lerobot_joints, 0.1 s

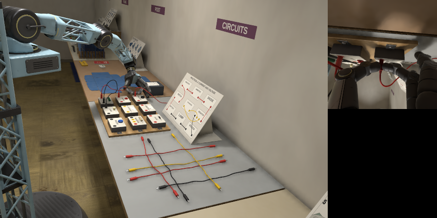R joints -10 96 24 32 -57 100 58, 810 59 60, -39 -68 -63, 88 -47 -4, 3, tips 0 -17 160, 30 94 176, 0 9 161, -30 95 176. Torso joints 707. Base. Camera -431 -1201 712, 72 58 -39, 65 -75 8
{"j1.pos": -9.5, "j2.pos": 95.6, "j3.pos": 23.9, "j4.pos": 31.7, "j5.pos": -56.5, "j6.pos": 100.1, "j7.pos": 57.7, "grip.pos": 2, "thumb_x.pos": 0.0, "thumb_y.pos": -16.7, "thumb_z.pos": 159.8, "index_x.pos": 30.3, "index_y.pos": 94.5, "index_z.pos": 176.1, "middle_x.pos": 0.0, "middle_y.pos": 9.3, "middle_z.pos": 161.2, "ring_x.pos": -30.3, "ring_y.pos": 94.6, "ring_z.pos": 175.9, "t1.pos": 707.4, "forward.pos": 0.0, "left.pos": 0.0, "turn_left.pos": 0.0}

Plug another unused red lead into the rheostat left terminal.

{"j1.pos": -9.3, "j2.pos": 95.4, "j3.pos": 23.8, "j4.pos": 32.4, "j5.pos": -56.5, "j6.pos": 99.7, "j7.pos": 57.9, "grip.pos": 1, "thumb_x.pos": 0.0, "thumb_y.pos": -27.7, "thumb_z.pos": 169.8, "index_x.pos": 30.3, "index_y.pos": 111.5, "index_z.pos": 167.1, "middle_x.pos": 0.0, "middle_y.pos": 18.3, "middle_z.pos": 170.2, "ring_x.pos": -30.3, "ring_y.pos": 109.6, "ring_z.pos": 167.9, "t1.pos": 707.1, "forward.pos": 0.0, "left.pos": 0.0, "turn_left.pos": 0.0}
